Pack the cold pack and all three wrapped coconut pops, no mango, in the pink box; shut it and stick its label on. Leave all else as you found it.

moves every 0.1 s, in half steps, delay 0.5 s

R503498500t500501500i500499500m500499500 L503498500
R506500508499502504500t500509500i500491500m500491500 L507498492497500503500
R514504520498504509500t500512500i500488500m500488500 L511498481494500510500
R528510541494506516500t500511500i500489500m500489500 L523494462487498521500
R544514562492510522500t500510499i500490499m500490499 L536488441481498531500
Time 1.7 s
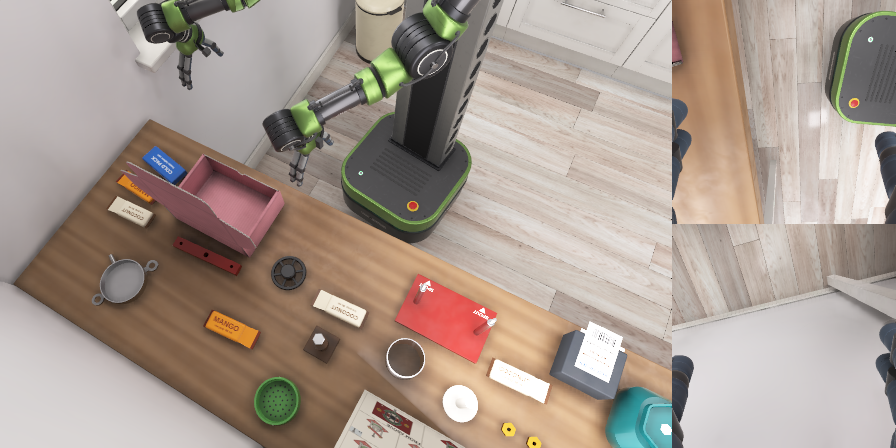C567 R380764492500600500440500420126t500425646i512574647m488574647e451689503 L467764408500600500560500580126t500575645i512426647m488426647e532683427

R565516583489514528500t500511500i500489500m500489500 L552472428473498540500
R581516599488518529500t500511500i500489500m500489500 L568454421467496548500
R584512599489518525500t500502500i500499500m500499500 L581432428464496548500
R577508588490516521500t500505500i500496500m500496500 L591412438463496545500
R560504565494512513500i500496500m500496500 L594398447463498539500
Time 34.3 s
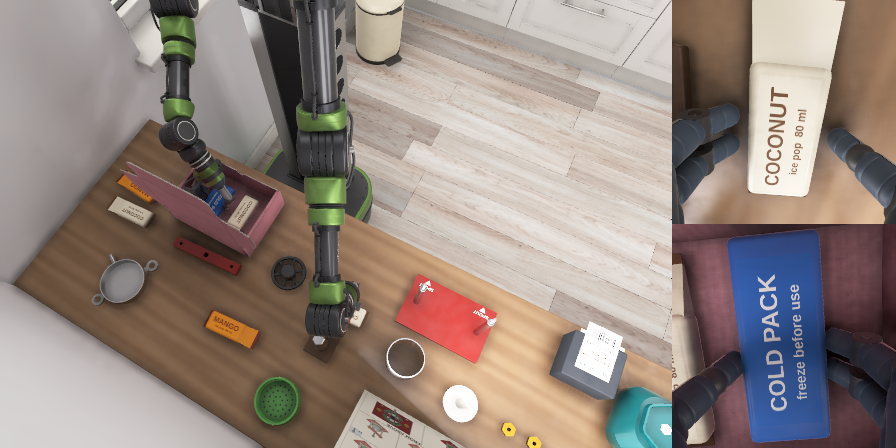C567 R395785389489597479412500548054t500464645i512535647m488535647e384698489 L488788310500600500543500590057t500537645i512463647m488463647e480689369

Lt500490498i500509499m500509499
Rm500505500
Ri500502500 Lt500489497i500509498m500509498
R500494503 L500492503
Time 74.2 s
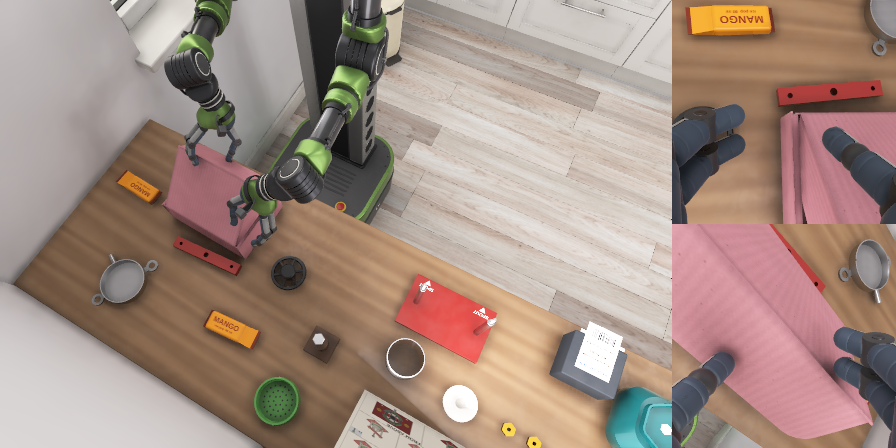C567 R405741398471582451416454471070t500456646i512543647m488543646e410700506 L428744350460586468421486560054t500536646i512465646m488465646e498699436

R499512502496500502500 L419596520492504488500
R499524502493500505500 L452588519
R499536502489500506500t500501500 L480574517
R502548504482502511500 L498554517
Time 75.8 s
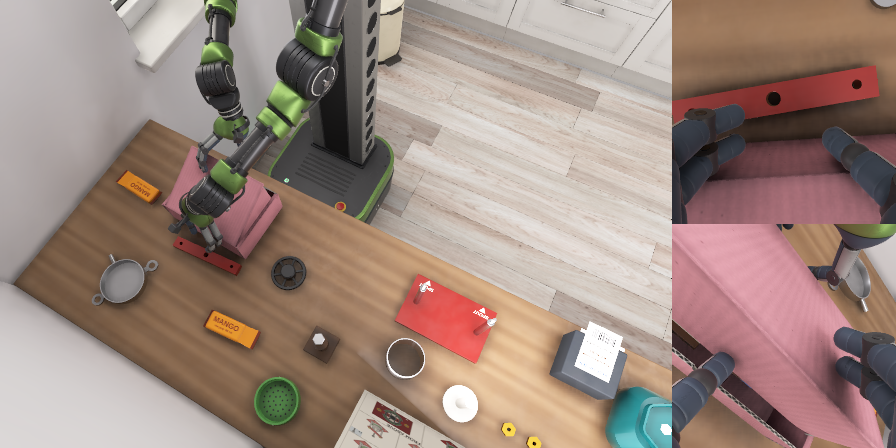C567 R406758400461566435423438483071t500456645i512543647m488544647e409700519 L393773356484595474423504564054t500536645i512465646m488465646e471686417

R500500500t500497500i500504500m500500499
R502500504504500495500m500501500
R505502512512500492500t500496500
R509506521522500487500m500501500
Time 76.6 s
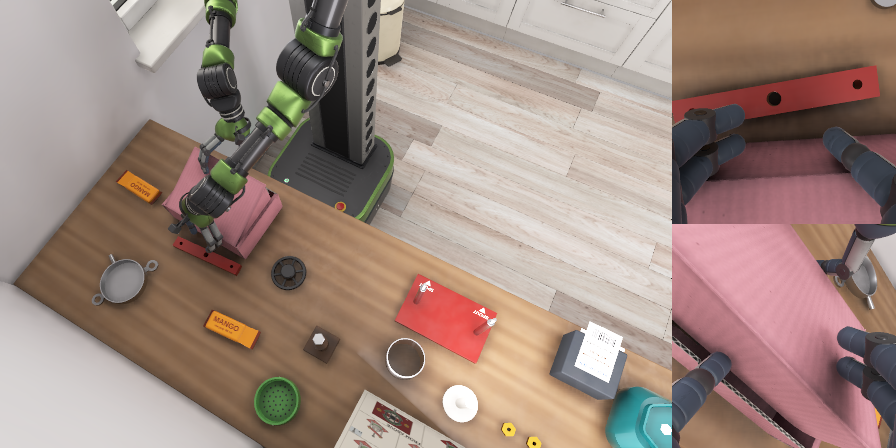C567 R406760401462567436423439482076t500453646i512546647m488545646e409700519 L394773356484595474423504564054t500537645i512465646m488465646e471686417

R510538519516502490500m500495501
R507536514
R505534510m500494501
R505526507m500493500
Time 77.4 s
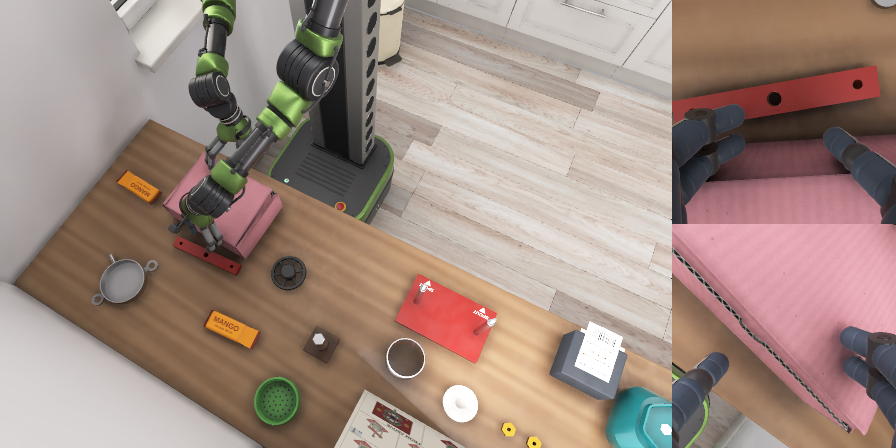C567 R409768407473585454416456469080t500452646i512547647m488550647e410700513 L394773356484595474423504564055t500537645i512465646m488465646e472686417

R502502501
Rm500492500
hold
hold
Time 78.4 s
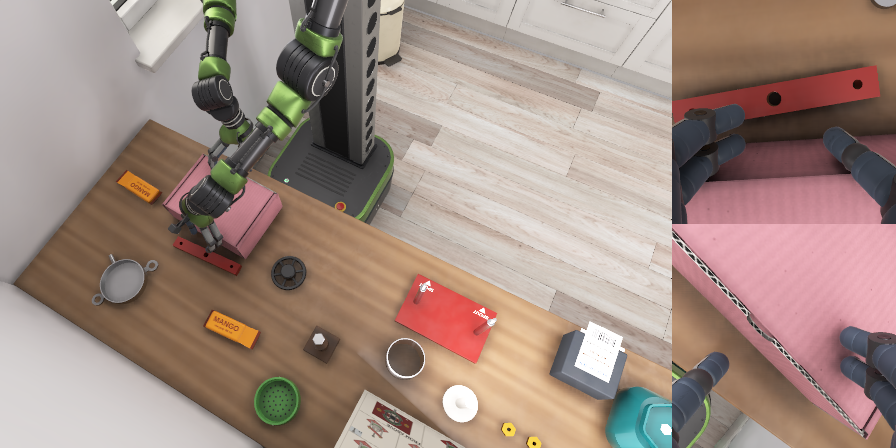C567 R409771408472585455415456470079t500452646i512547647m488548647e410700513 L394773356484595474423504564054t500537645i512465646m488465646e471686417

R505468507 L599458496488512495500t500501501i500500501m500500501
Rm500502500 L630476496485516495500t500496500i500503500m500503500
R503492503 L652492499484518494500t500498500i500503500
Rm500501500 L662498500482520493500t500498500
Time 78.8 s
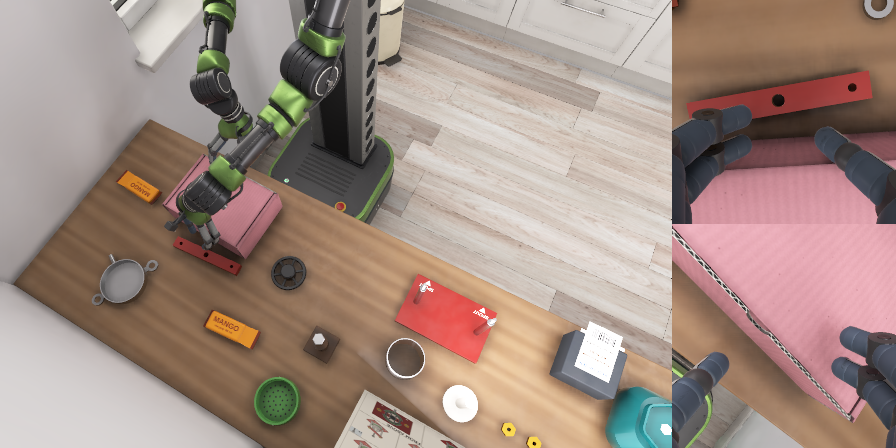C567 R410765409473585455415457470076t500452646i512547647m488542646e410700515 L394766355484595473424505564040t500528644i512471646m488471646e473688419

L663502501481520491500t500494499i500506499m500505499
L665502503481520491500t500499500i500501500m500501500
L666504501481520491500t500495499i500504499m500504499
L666502501481520491500t500503501i500498501m500499501
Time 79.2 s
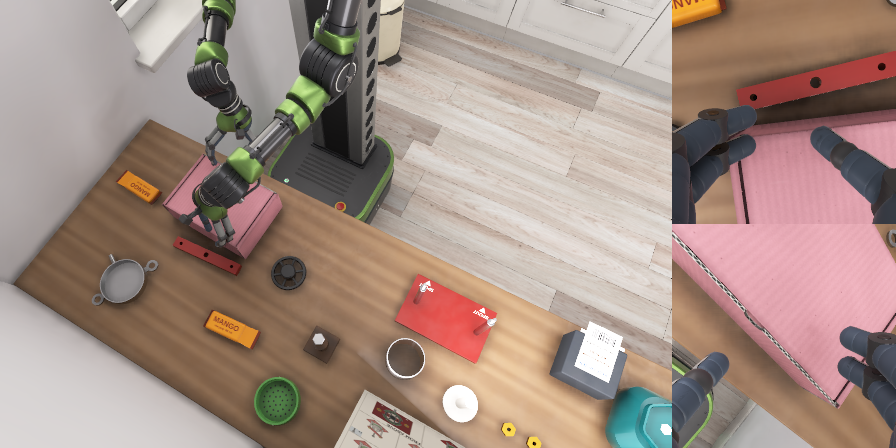C567 R411760410473585455415457470078t500452646i512547647m488546647e410700516 L409760354484594469428511569036t500527645i512473647m488473646e482693425

L666504501481520491500
L665504503481522491500t500503501
L666506501477524490500i500499500
L666506501475526489500
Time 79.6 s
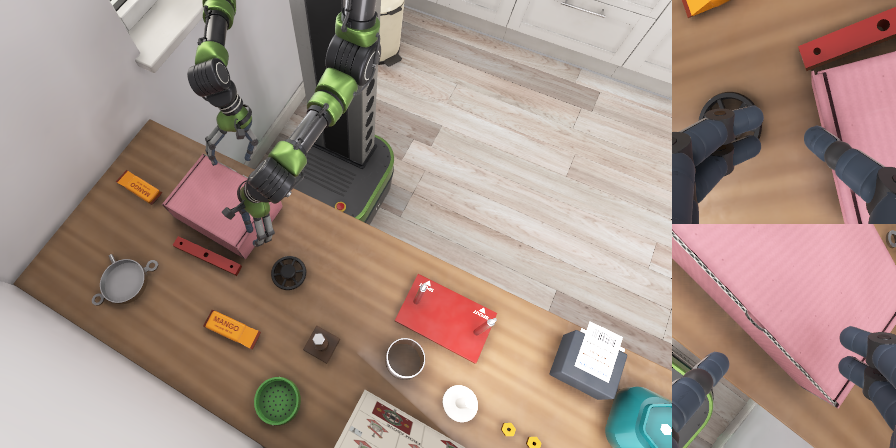C567 R411760410473585455415457470078t500452646i512547647m488546647e410700516 L435760353483591461437520575029t500523645i512477646m488477646e496698436

L666510501469526487500
L666512501468528485500
L666514501465530483500
L667514500462532483500
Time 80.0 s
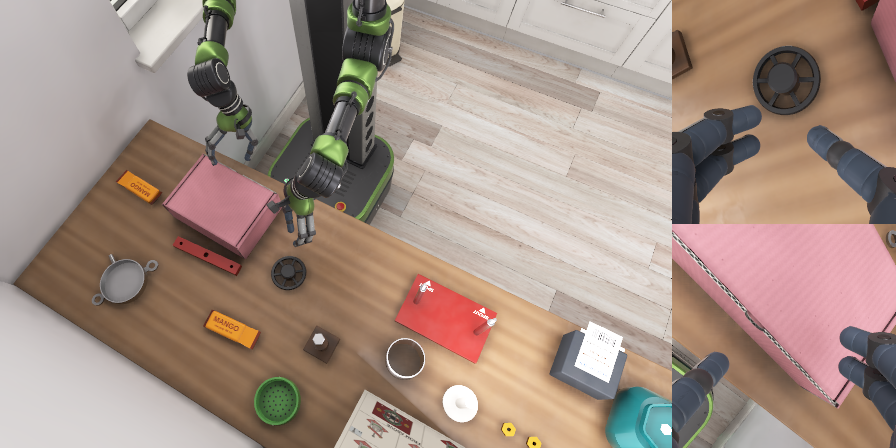C567 R411760410473585455415457470078t500452646i512547647m488547647e410700516 L461760353482587454447530579032t500525645i512476647m488476647e504700446

L667516500462532483500
L669516498463532481500
L667516497463532481500
L667516497465534480500
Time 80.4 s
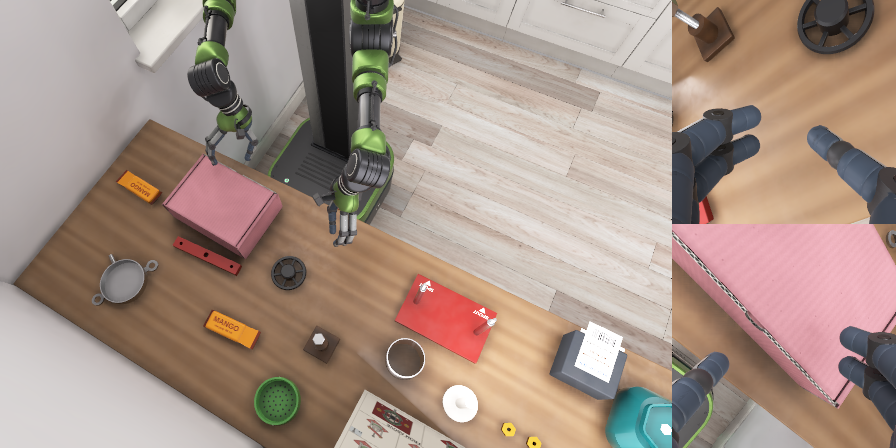C567 R411760410473585455415457470078t500452646i512547647m488547647e410700516 L487762352479580444461546580032t500525646i512476647m488476647e506700455

L668516495465534480500
L668514495466534478500
L670514494466532478500
L670514494467532477500
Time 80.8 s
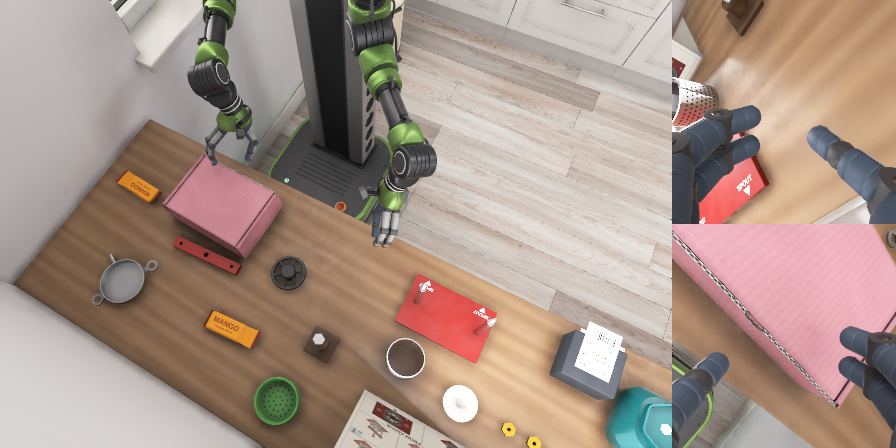C567 R411760410473585455415457470078t500452646i512547647m488547647e410700516 L512764352474569433479564574032t500525646i512476647m488476647e505700458

L660514493470530479500
L644512495473528479500
L613508498479522484500
L582504500485516487500
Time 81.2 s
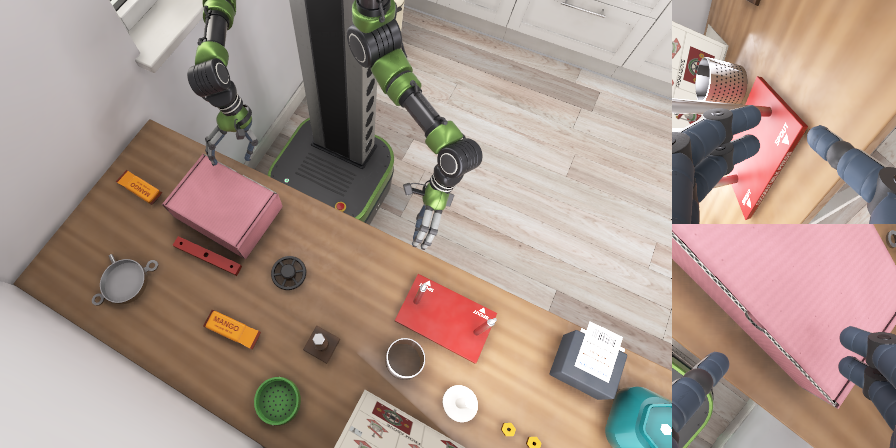C567 R411760410473585455415457470078t500452646i512547647m488547647e410700516 L538766350467558426499578562032t500525646i512476647m488476647e508700451

L548502502491510492500
hold
hold
L502498501
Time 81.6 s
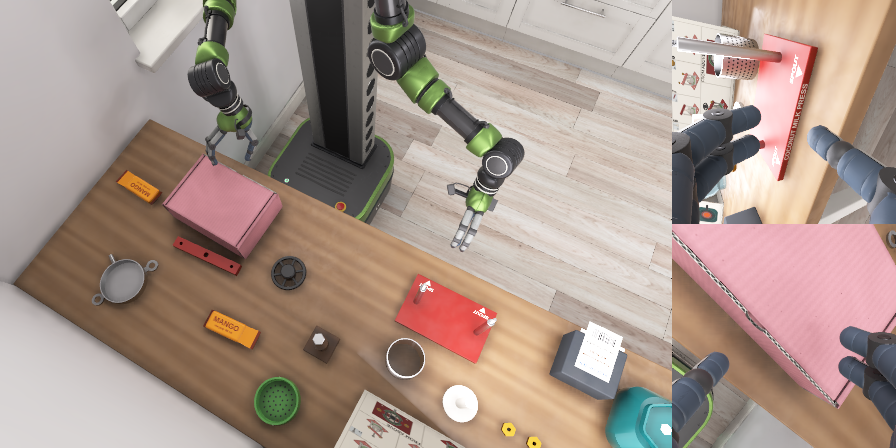C567 R411760410473585455415457470078t500452646i512547647m488547647e410700516 L562768349459549423516587547032t500525646i512476647m488476647e520699440

hold
hold
B500502500
B500508500
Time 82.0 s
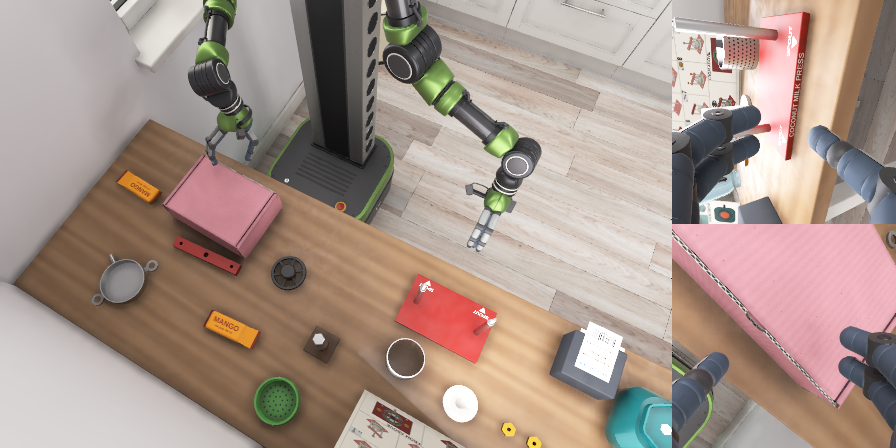C567 R411760410473585455415457470078t500452646i512547647m488547647e410700516 L570769349457547423523588541032t500525646i512476647m488476647e528696436

B501517500
B501527500
B502536500
B502544500
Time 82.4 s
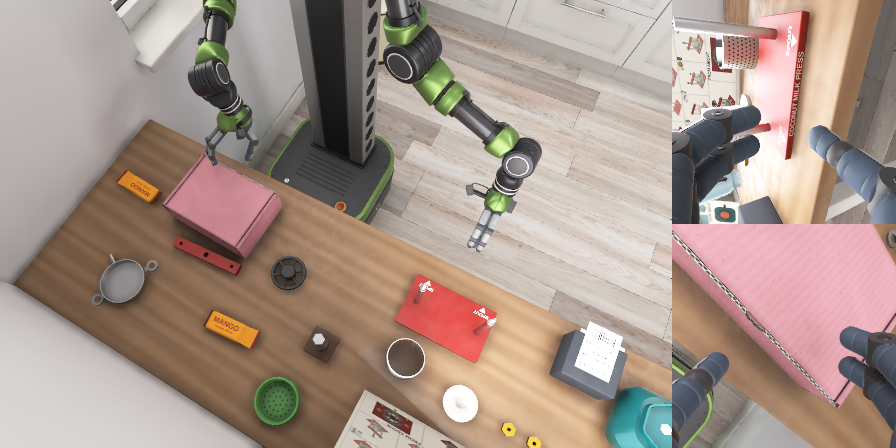C567 R411760410473585455415457470078t500452646i512547647m488547647e410700516 L571769348457547423523588541032t500525646i512476647m488476647e528696435

B503551500
B502556500
B503560500
B503562500
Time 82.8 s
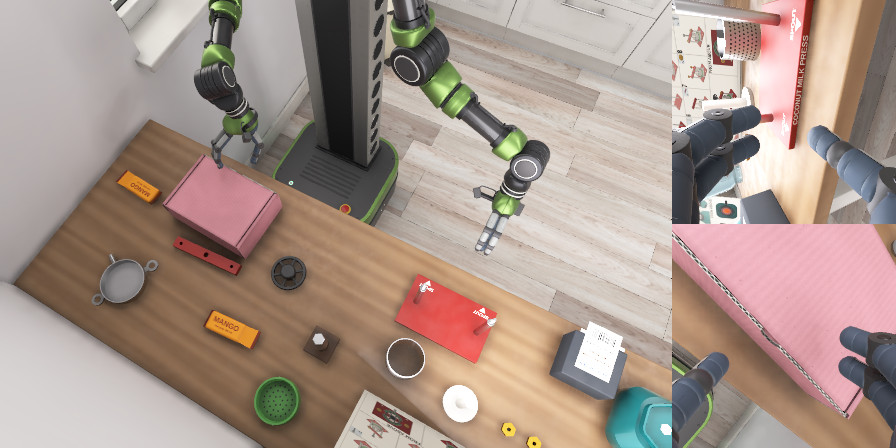C567 R417760406473585454415457470078t500452646i512547647m488547647e415700513 L576768345457547423523588541032t500525646i512476647m488476647e533696432

B503563500
B503563500
B503562500
B503559500
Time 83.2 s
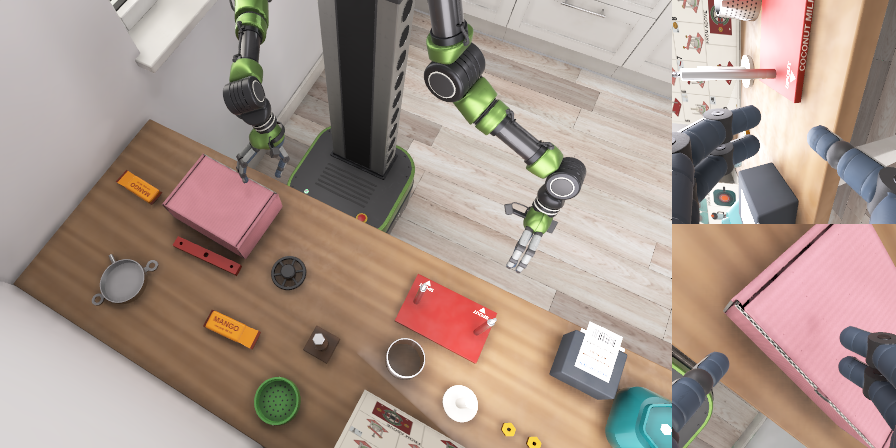C567 R436760395473585455415457470078t500452646i512547647m488547647e431700502 L595769333457547423523588541032t500525646i512476647m488476647e550696422

B502554499
B502547499
B502540500
B502532501
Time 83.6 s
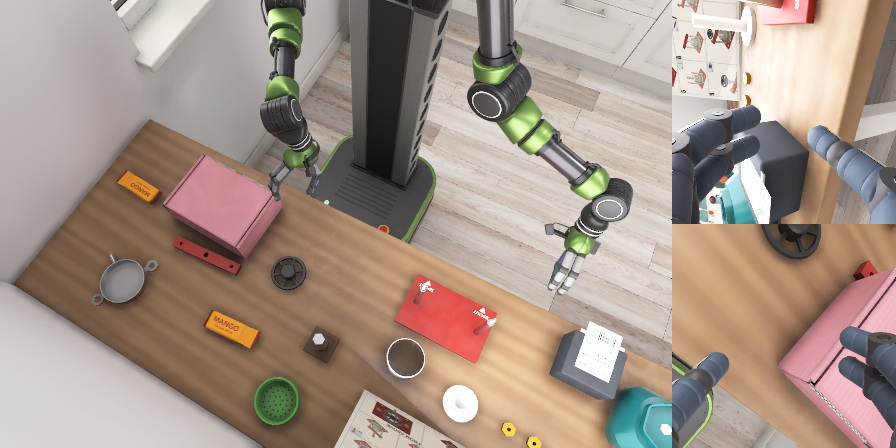C567 R458760381473585455415456470078t500452646i512547647m488547647e453700489 L617769319457547423523588541032t500525646i512476647m488476647e572696408

B501524500
B501514500
hold
hold
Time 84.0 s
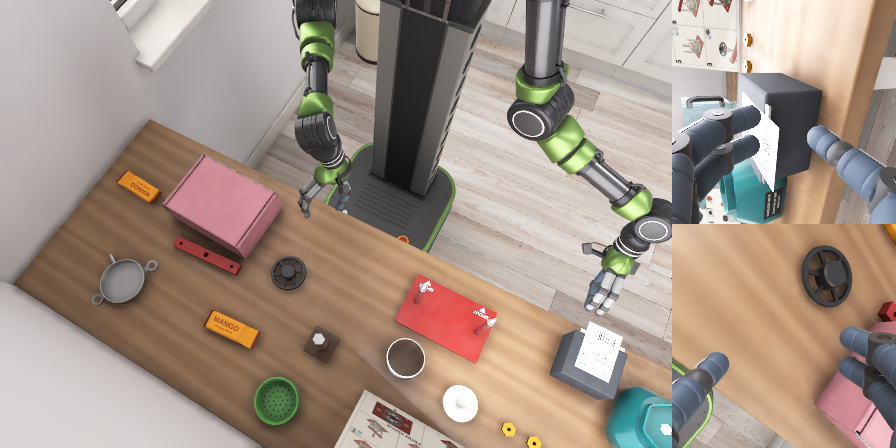C567 R476760369472585455415456470078t500452646i512547647m488547647e473700477 L635769308457547423523588541032t500525646i512476647m488476647e591696396

hold
hold
hold
hold
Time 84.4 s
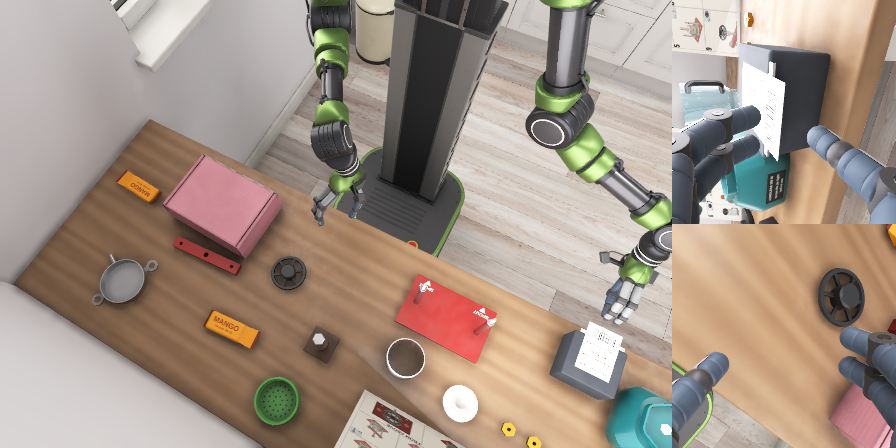C567 R483760365473585455415456470078t500452646i512547647m488547647e481700472 L643769303457547423523588541032t500525646i512476647m488476647e599696391

hold
hold
hold
hold
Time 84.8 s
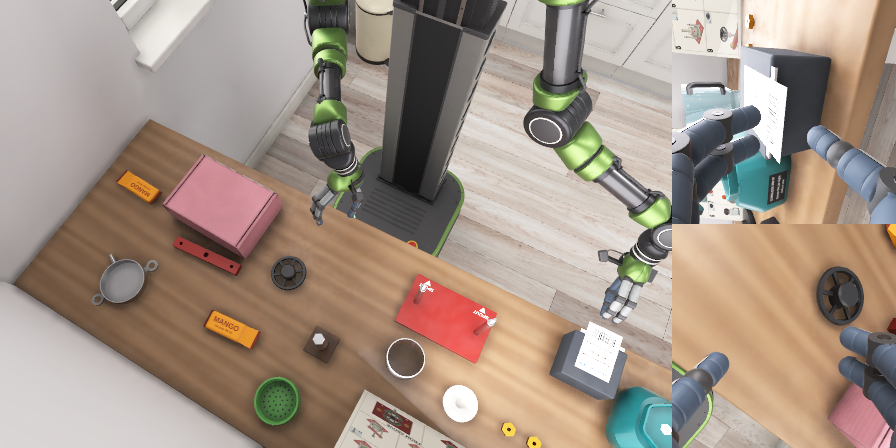C567 R482760365473585455415457470078t500452646i512547647m488547647e481700471 L642769304457547423523588541032t500525646i512476647m488476647e600696391

hold
hold
hold
L498504490t500495500i500506500m500505500
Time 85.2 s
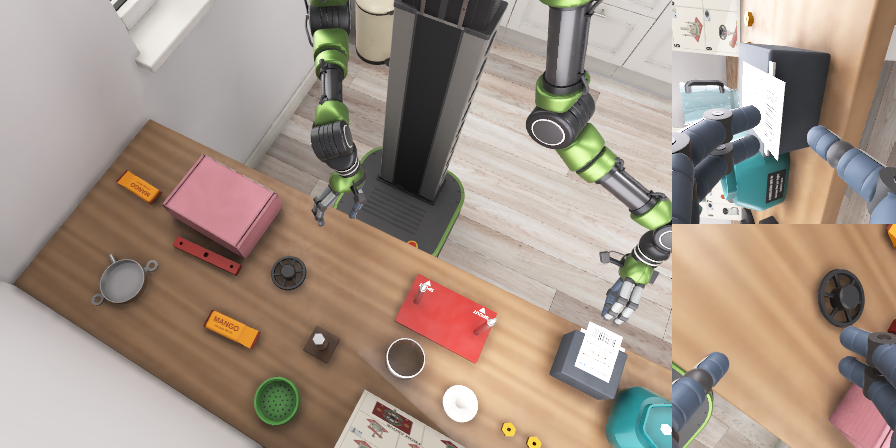C567 R483760365473585455415456470078t500452646i512547647m488547647e481700471 L643769303457547423523588541032t500525646i512476647m488476647e600696390

L496510478500498500500
L490512462t500495500m500505500
L486514456t500495500i500506500m500505500
L486510458500498500500t500495500i500506500m500505500
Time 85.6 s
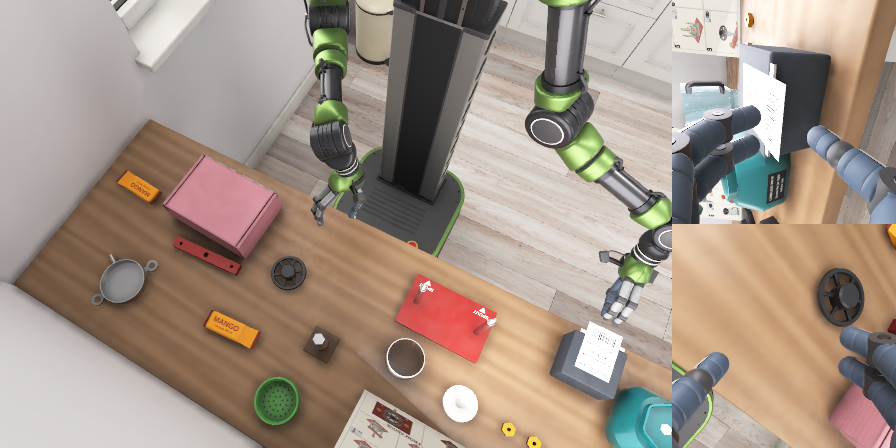C567 R483760365473585455415457470078t500452646i512547647m488547647e481700471 L642769304457547423523588541032t500525646i512476647m488476647e600696390

L486506467t500495500i500506500m500505500
L490502481t500495500i500506500m500505500
Lt500495500i500506500m500505500
Lt500495500i500506500m500506500
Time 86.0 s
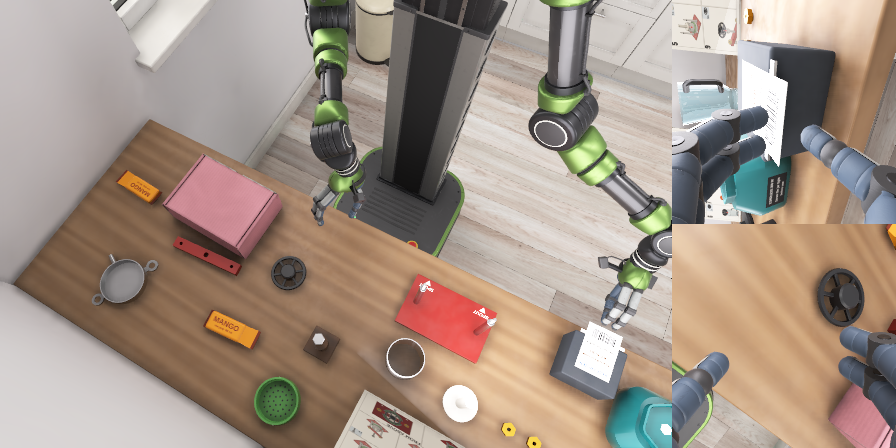C567 R483760365473585455415456470078t500452646i512547647m488547647e481700471 L642771300457547423523588541022t500520646i512481647m488481647e601695389

Lt500495500i500506500m500506500
Lt500495500i500505500m500506500
Lt500495500i500501500m500506500
Lt500497498i500504498m500503498
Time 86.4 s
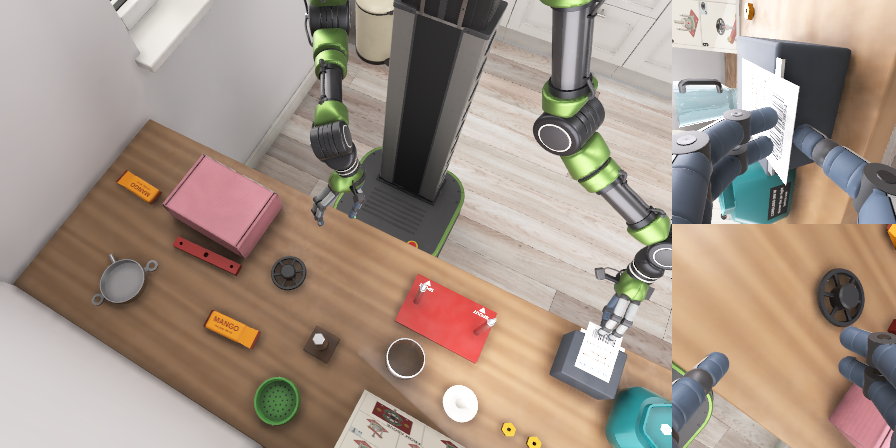C567 R483760365473585455415457470078t500452646i512547647m488547647e481700471 L640772294458547423522588542010t500514646i512488647m488486647e603694385

Lt500493496i500507496m500505497
R491496498503506497500t500507500i500492500m500492500 L500496503t500490494i500511495m500508495
R478492489504514493500t500511500i500488500m500488500 L502490507i500510496
R453484475509530484500t500511500i500488500m500488500 L505480512
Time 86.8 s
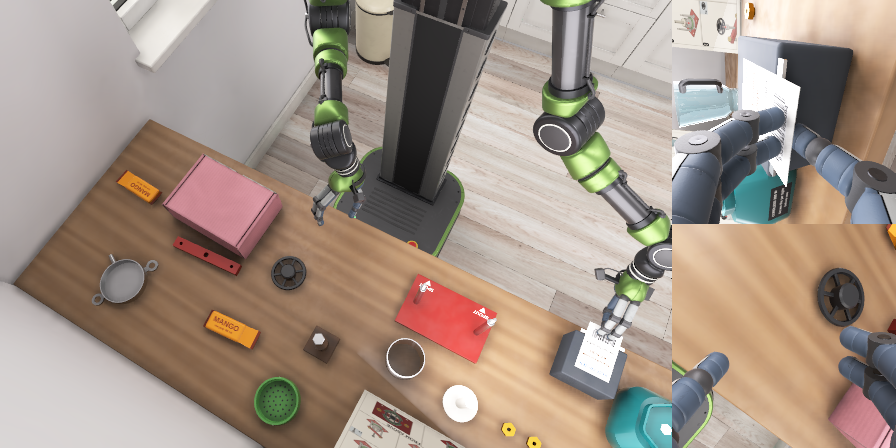C567 R483760365473585455415456470078t500452646i512547647m488547647e481700471 L640772294458547423522588542001t500510646i512492648m488492647e603694385

R425476459515550473500t500511500i500488500m500488500 L507468519
R398468441520568465500t500512500i500488500m500488500 L509450523m500507497
R374460428527582457500t500513500i500488500m500488500 L507428522t500493497
R363458420529590454500t500506500i500496500m500496500 L500416521501500498500
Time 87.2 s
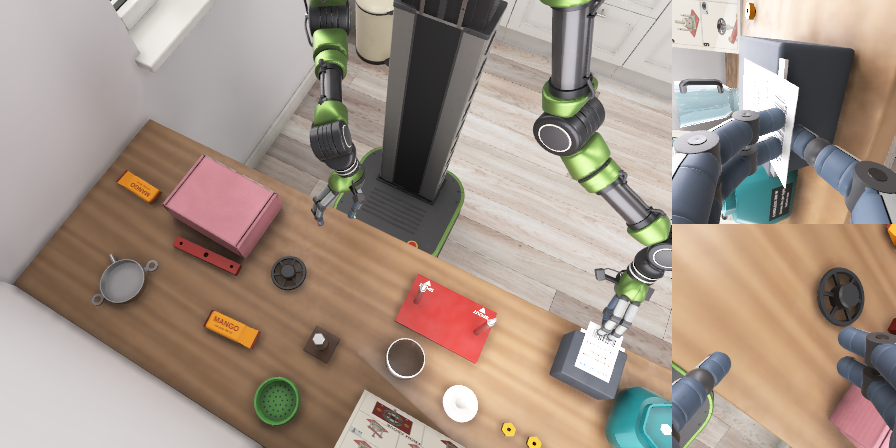C567 R482760365473585455415457470071t500455646i512543647m488543647e481700471 L639772294458547422522588541000t500509645i512493647m488493646e603694385

R357456418531592452500t500505498i500496499m500496499 L489412525504500495500
R369460426527584457500t500504500i500496500m500497500 L471424536513502488500
R390464441521570463500t500504499i500497499m500498499 L452444549524502478500
R421474460515550473500t500506498i500495499m500496499 L433462556535502469500
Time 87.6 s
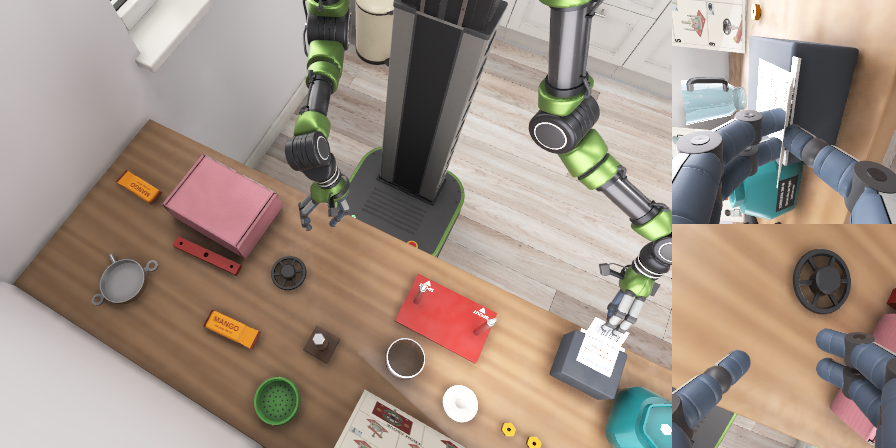C567 R471757358475592470404472492042t500469646i512529647m488528647e481701462 L641767296458547423522588542000t500507644i512494647m488493646e601695387

R453482478509530484500t500502500i500498500m500497500 L419476554540502463500
R477490490t500502500i500498500m500499500 L406480551540502463500
R491496498501506498500t500505499i500496499m500496499 L396478550535502469500
R497498500t500500501i500499500m500500501 L391476556524502478500
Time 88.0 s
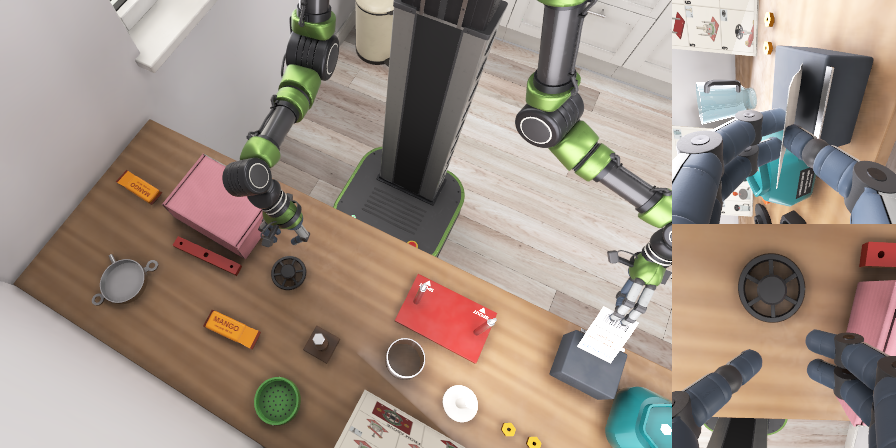C567 R450751346491599494407494536029t500476645i512523647m488523646e472697438 L639754300460552425526585545000t500507644i512495647m488493646e596697392

Rt500503499i500497499m500497499 L389478567
Rt500497501i500502501m500501501 L401482568
L421486561
Rt500497501 L448490542
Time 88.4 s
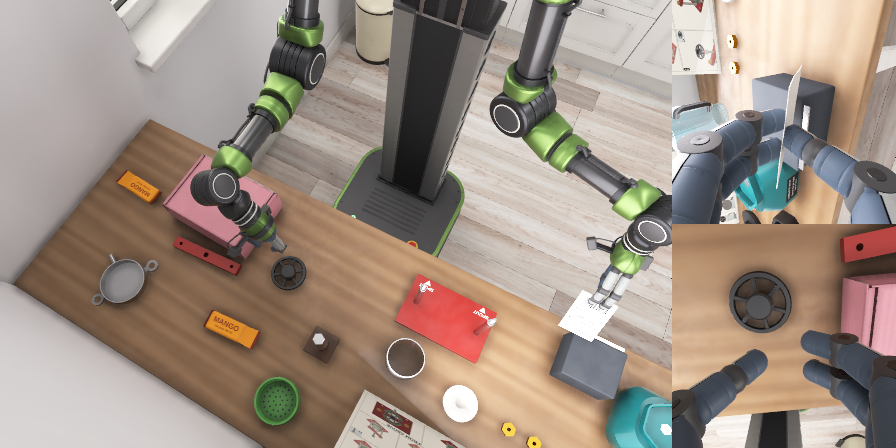C567 R442748342500600500414500551023t500480645i512520646m488520646e465693429 L626751309471573438541568561000t500507644i512495647m488493646e585700400

L471494525
hold
hold
hold
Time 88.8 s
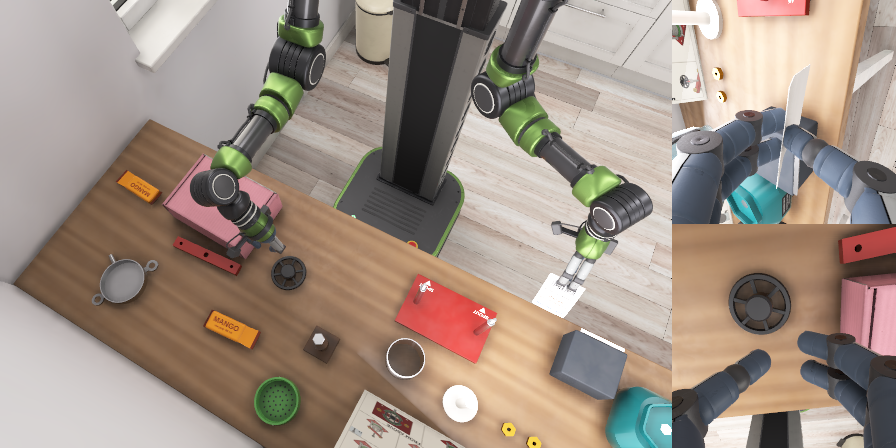C567 R442748342500600500414500552020t500481645i512519646m488519646e465693429 L610748318477580444546559566000t500507644i512495647m488493646e576700412

hold
Lt500494498i500509496m500507497
hold
hold
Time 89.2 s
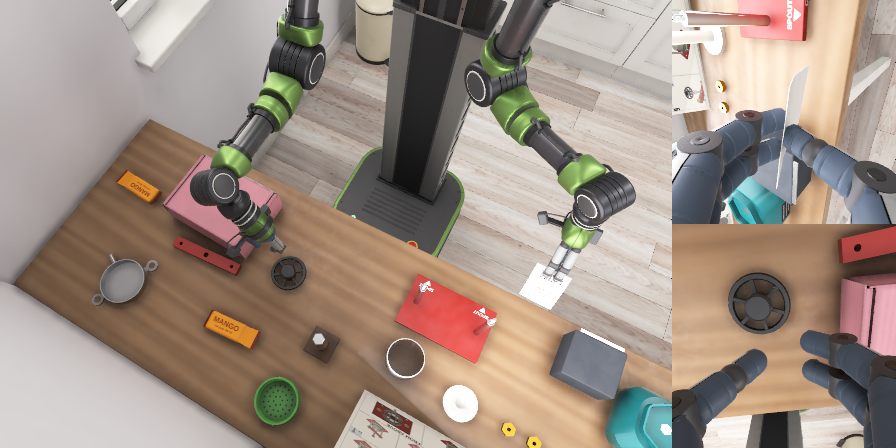C567 R442748342500600500414500552024t500479645i512520646m488520646e465693429 L605747322477580444546559566000t500507644i512495647m488493646e573700419

R500498503
hold
hold
B500497500
B500489501
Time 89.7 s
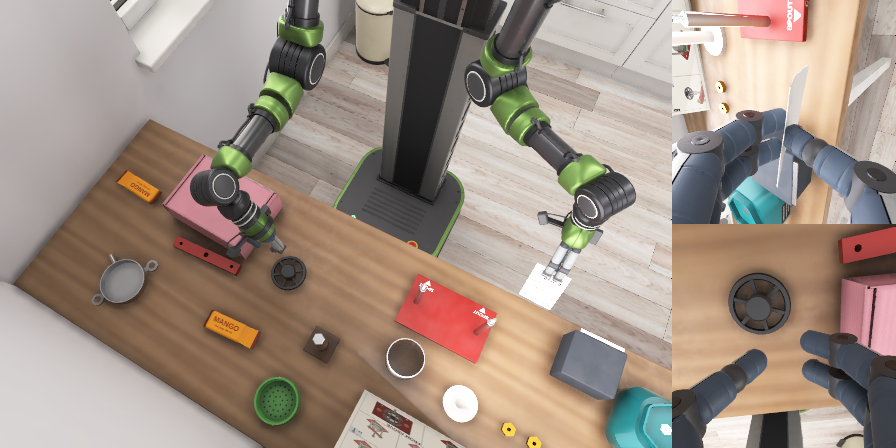C567 R442748342500600500414500552024t500479645i512520646m488520646e465693429 L605747322476580444546560566000t500507644i512495646m488494646e573700419

L500498503 B500477502
R495500506 B501465502
B501454503
B501445503
B501438504
B502434504
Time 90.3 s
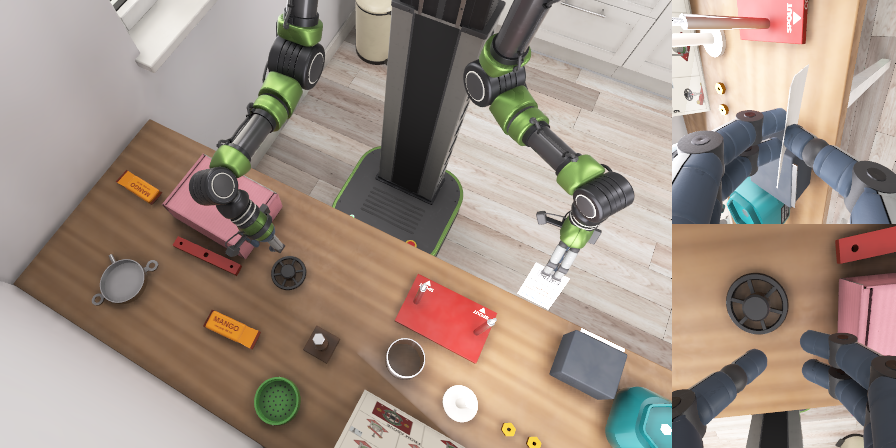C567 R441748343500600500414500552024t500479645i512520646m488520646e464693429 L604747323476580445546560566000t500507644i512495646m488494646e571700420

B502432505
B501433505
B501437504
B501442504
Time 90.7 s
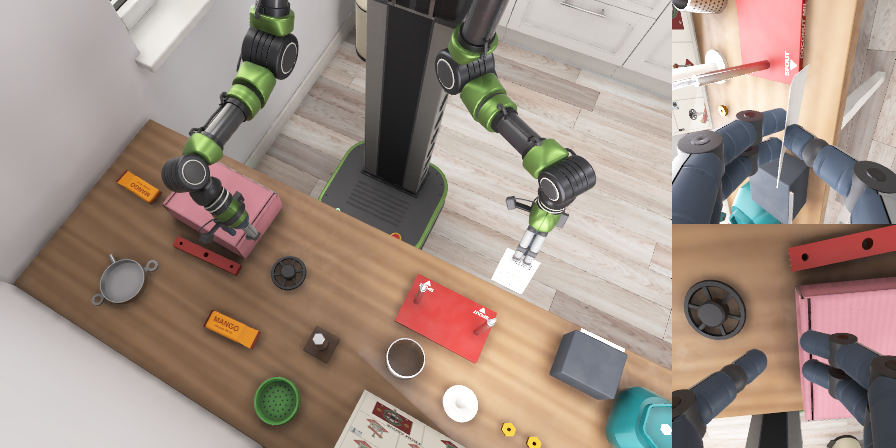C567 R424748352500600500414500551024t500479645i512520646m488520646e448693437 L587747333477580444545560566000t500507644i512495646m488494646e556700429

B501449503
B501459503
L506502500502500501500 B501470502
B500483501
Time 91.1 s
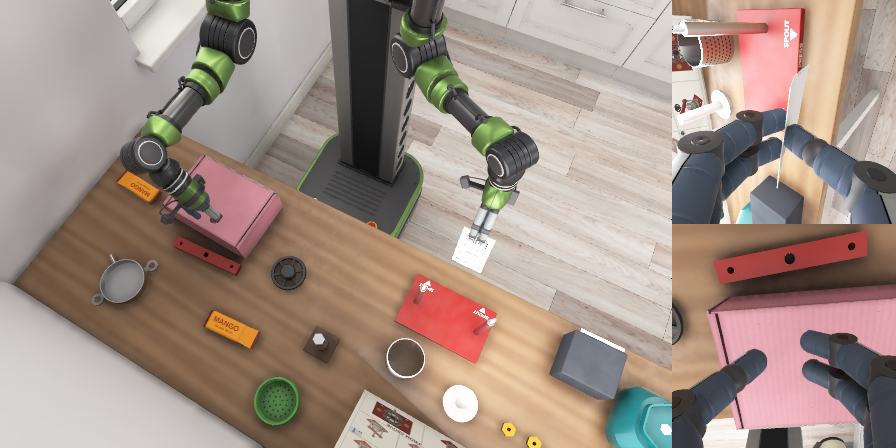C567 R400748363500600500413500550024t500479645i512520646m488520646e424693449 L564747347478580444545560567000t500507644i512495646m488494646e532700441

hold
hold
hold
hold
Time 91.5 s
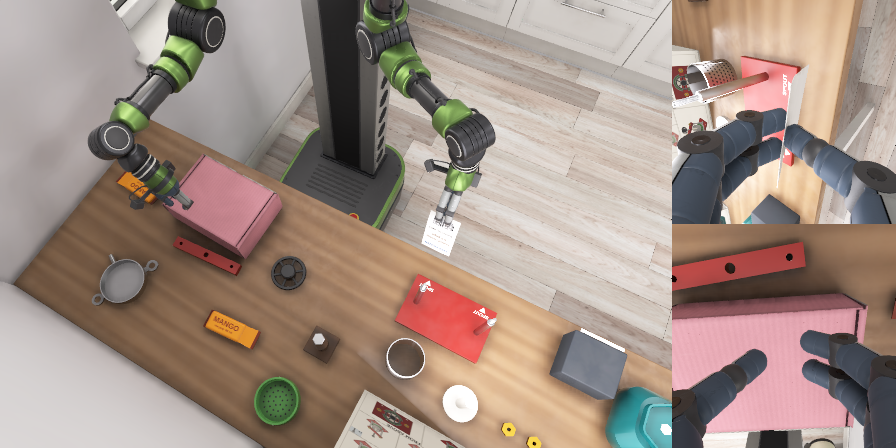C567 R383748371500600500413501549024t500479645i512520646m488520646e406693458 L547746357478580443544560567000t500507644i512495646m488494646e514700451

hold
hold
R490500512 L480496501500500503500
R487498518500502500500 L464496498502500504500
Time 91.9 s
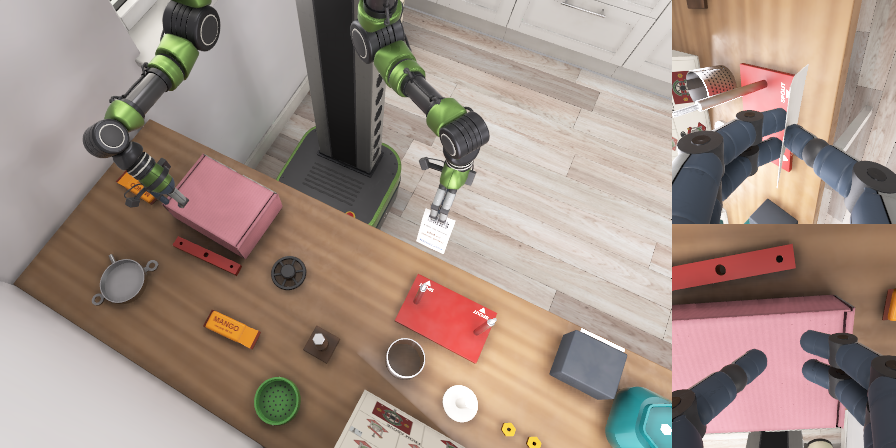C567 R382748372500600500413500549024t500479645i512520646m488520646e402693460 L546747357478580444544559568000t500507644i512495646m488494646e510700453

R482498524500504500500 L431496493502500510500
R481498525 L400496487502500513500
R482500521 L370494485504500517500
R487500515 L348492482506500518500
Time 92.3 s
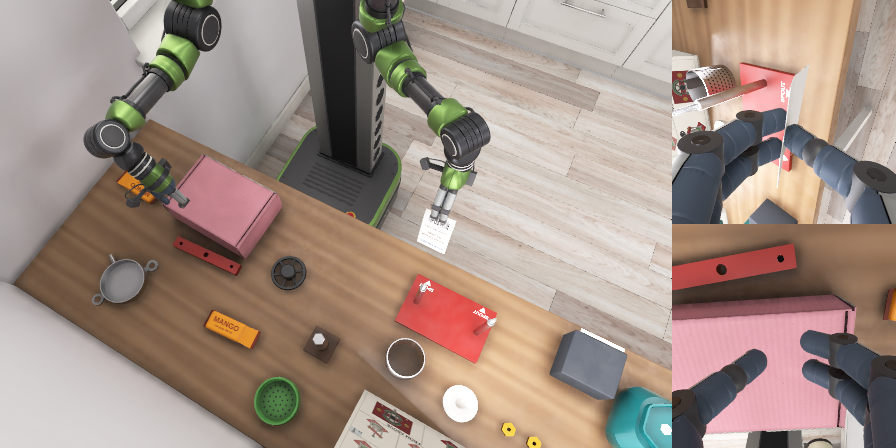C567 R382748372500600500413500549024t500479645i512520646m488520646e402693459 L545747358478580444544559568000t500507644i512495646m488494646e510700453

L337492483506500521500
L333494482506500521500
L333494482506502521500
L333492485504502522500
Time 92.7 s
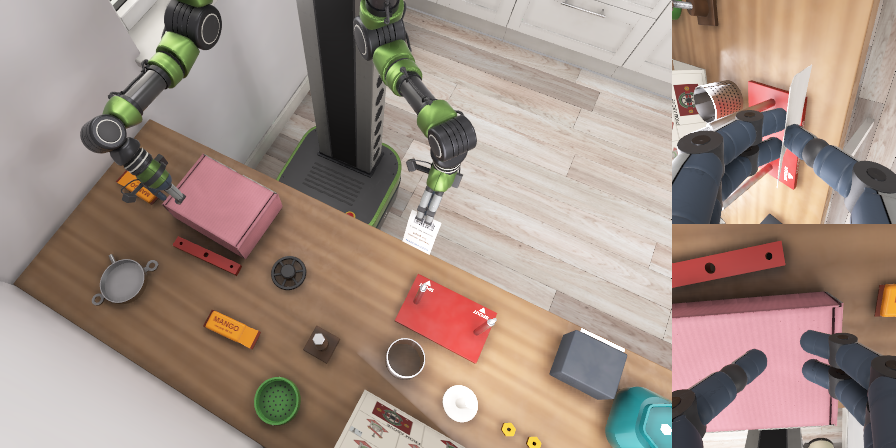C567 R379748375500600500414500550024t500479645i512520646m488520646e402693462 L534747356474580445541560569000t500507644i512495646m488494646e511700455

L335492495501502520500
L336490509496500517500
L339490533487500512500
L342490551479500509500
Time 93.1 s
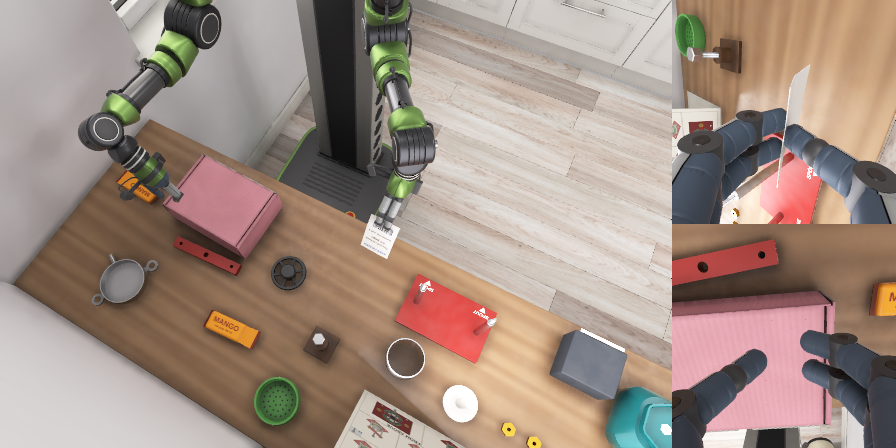C567 R378748376500600500414500550024t500479645i512520646m488520646e402694462 L509746353467578447534562571000t500507644i512495646m488494646e514700456

L345490569473500506500
L347488576469500505500
L348490580468500504500
L348490580468502504500
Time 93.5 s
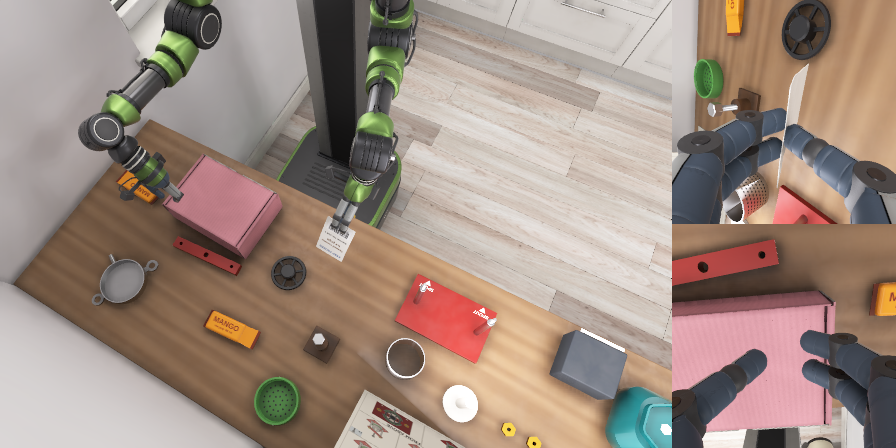C567 R378748376500600500414500550024t500479645i512520646m488520646e402694462 L483745352460575448529565571000t500507644i512495646m488494646e517700453

L347494579472502505500
L344496576475502505500
L342500575480502504500
L342502572483502504500
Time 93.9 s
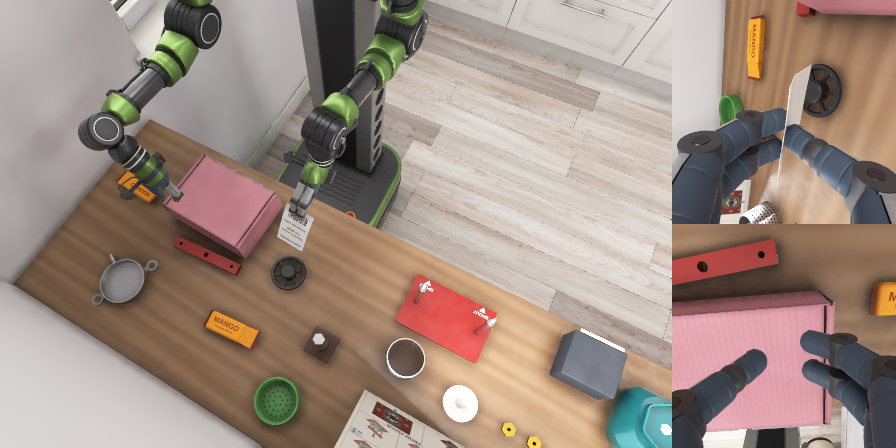C567 R378748377500600500414500550024t500479645i512520646m488520646e402694462 L459743362459566438527574561000t500507644i512495646m488494646e524699457

L352502567486502504500
L365502561488502505500
L394500549490502505500
L423500537t500495498i500509495
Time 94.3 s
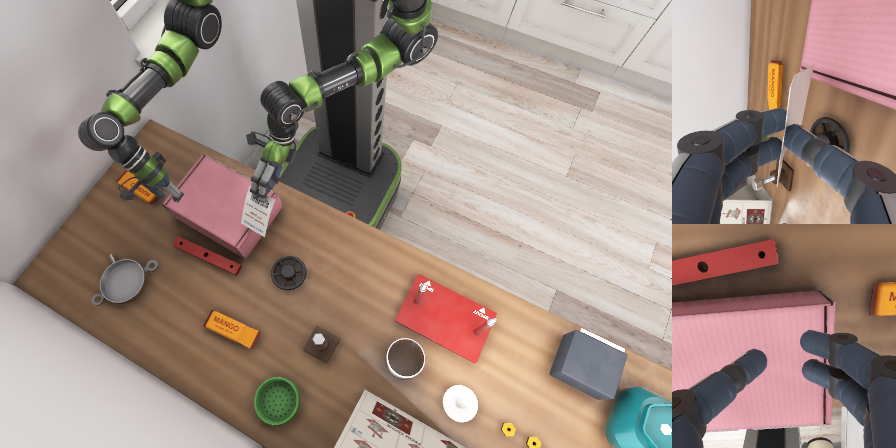C567 R378748376500600500414500550024t500479645i512520646m488520646e402694462 L435742373458556428526583549000t500507644i512495646m488494646e528699452

L456500523496502502500
hold
L495500506500502500500
hold
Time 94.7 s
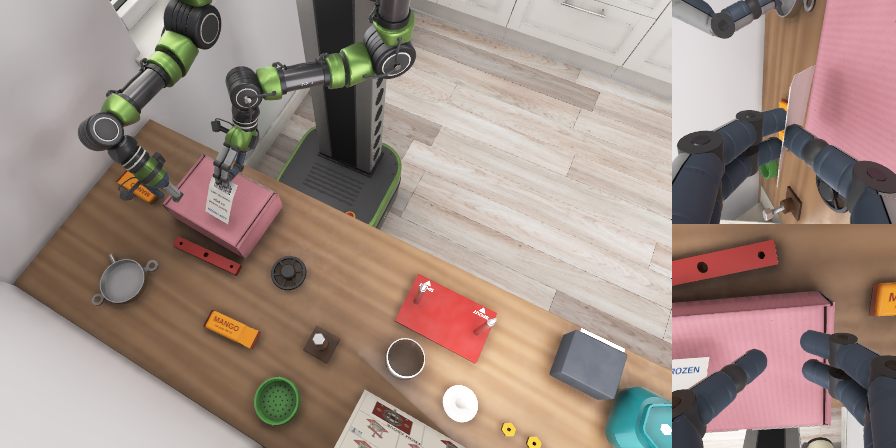C567 R378748376500600500414500550024t500479645i512520646m488520646e402694462 L412743383457549424524587542000t500507644i512495646m488494646e516700443

hold
hold
hold
hold
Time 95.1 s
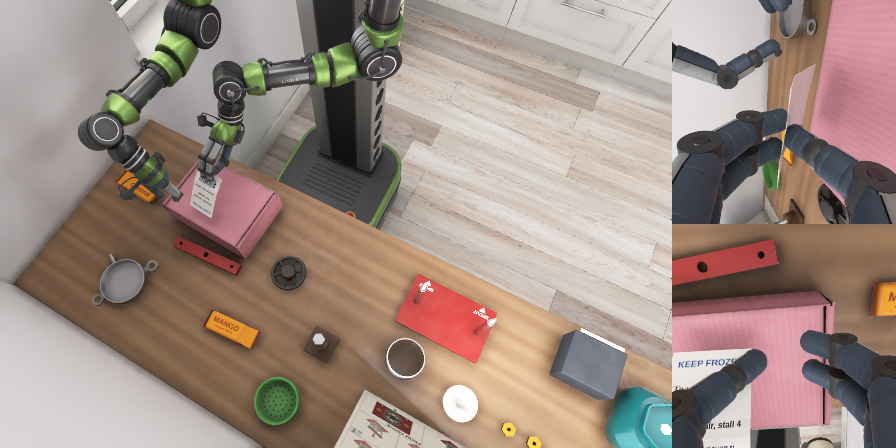C567 R378748376500600500414500550024t500479645i512520646m488520646e402694462 L404743387456547423524588540000t500508644i512495646m488494646e509700442

R506498500 L504498498
hold
hold
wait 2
R513504501 L506508502
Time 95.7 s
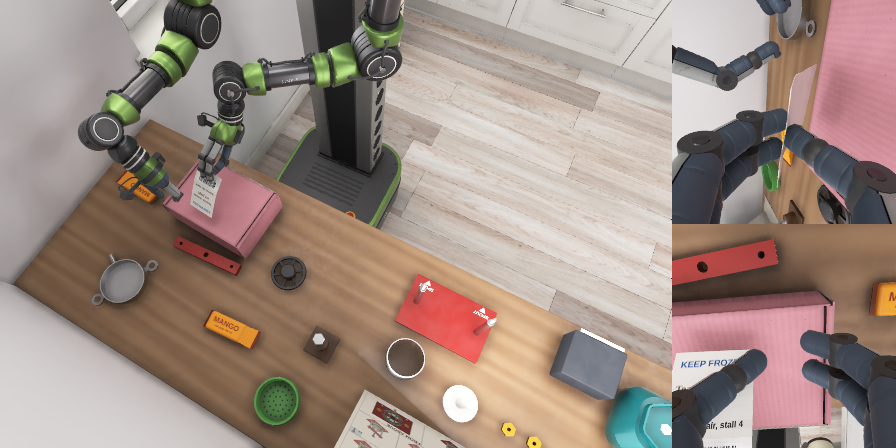C567 R378748376500600500414500550024t500479645i512520646m488520646e402694462 L404743387456547424524588540000t500508644i512495646m488494646e509700442

R524512500 L507518504
R547524498 L510534506
R565532498 L513544509
R579540497 L512550513
R585544497 L512550516
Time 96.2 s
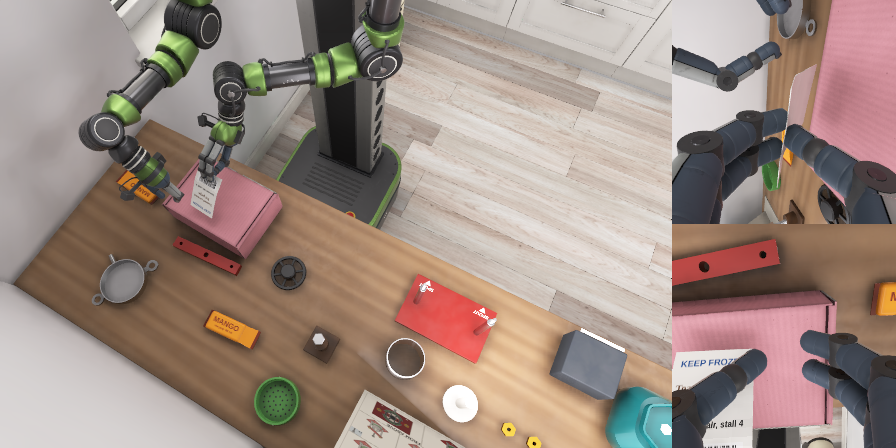C567 R378748376500600500414500550024t500479645i512520646m488520646e402694462 L404743387455547424524588540000t500508644i512495646m488494646e509700442

R578550499 L513550519
R565552498 L514548520
R543554500 L514542520
R526550501 L513534519
